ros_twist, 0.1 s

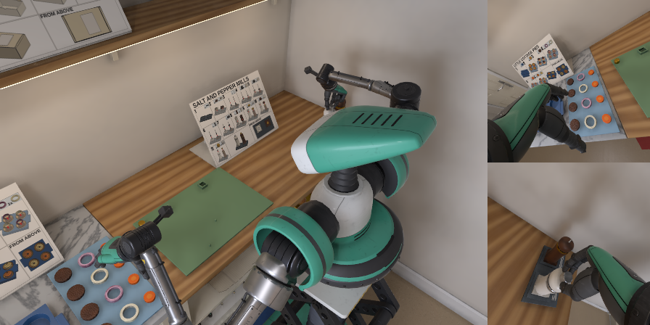R 434 -615 186, 0 0 -100, -9 -100 0, 20, tips 15 28 124, 24 62 126, 6 63 126, -10 42 58, -22 40 53. L 342 480 239, 0 0 -100, -96 -26 0, 96, tips 15 12 123, 21 -106 124, 4 -106 125, -13 -107 122, -28 -104 102. Base. Camera -231 654 1037, 52 -55 -65, -73 -69 0

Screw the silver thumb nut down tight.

right_twist: {linear: {x: 0.000, y: 0.000, z: 0.000}, angular: {x: 0.00, y: 0.00, z: 0.00}}
right_gripper: {position: 0.024}
right_thumb: {thumb_x: -0.002, thumb_y: -0.010, thumb_z: 0.001}
right_index: {index_x: 0.001, index_y: 0.021, index_z: 0.001}
right_middle: {middle_x: 0.000, middle_y: 0.012, middle_z: 0.002}
right_ring: {ring_x: 0.001, ring_y: -0.008, ring_z: -0.011}
right_little: {little_x: 0.000, little_y: 0.000, little_z: 0.000}
left_twist: {linear: {x: 0.000, y: 0.000, z: 0.000}, angular: {x: 0.00, y: 0.00, z: 0.00}}
left_gripper: {position: 0.096}
left_thumb: {thumb_x: 0.000, thumb_y: 0.000, thumb_z: 0.000}
left_index: {index_x: 0.000, index_y: 0.000, index_z: 0.000}
left_middle: {middle_x: 0.000, middle_y: 0.000, middle_z: 0.000}
left_ring: {ring_x: 0.000, ring_y: 0.000, ring_z: 0.000}
left_little: {little_x: 0.000, little_y: 0.000, little_z: 0.000}
cmd_vel: {linear: {x: 0.000, y: 0.000}, angular: {z: 0.00}}
